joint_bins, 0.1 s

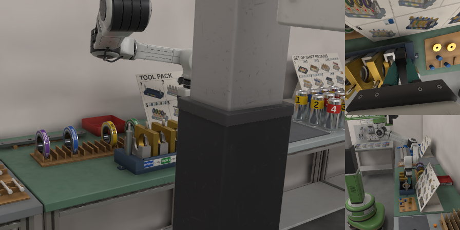R joints 14 71 96 81 -72 -81 83, 592 -436 124, 0 0 -100, 0 -100 0, 24. Torso joints 585. Base. Camera -713 606 584, 78 -57 -26, -58 -81 5

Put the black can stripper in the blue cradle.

128 127 128 127 129 129 129 0 128 128 128 128
